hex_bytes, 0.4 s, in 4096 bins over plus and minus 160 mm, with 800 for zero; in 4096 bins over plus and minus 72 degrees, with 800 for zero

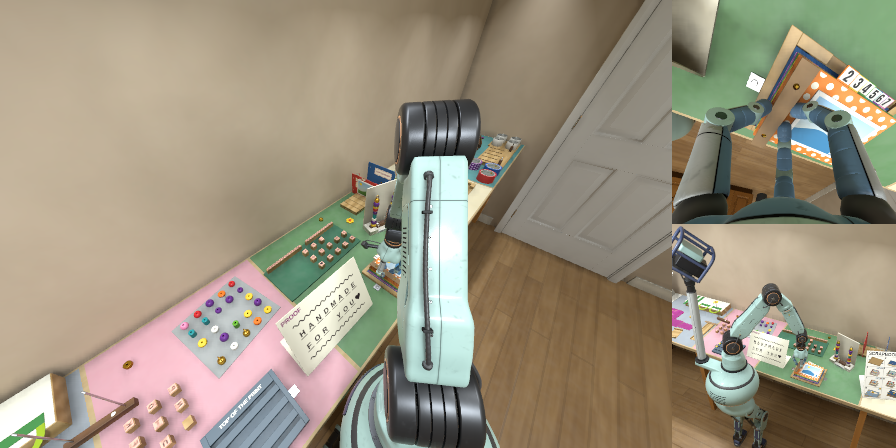R 186 680 498, 0 100 0, 69 0 73, 23, tips 0 -24 147, 14 9 146, -15 9 147. Base. Camera 741, 0 67 74, 100 0 0

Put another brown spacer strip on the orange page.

8017FE822800800800DE0800800800800800800800800800800800800
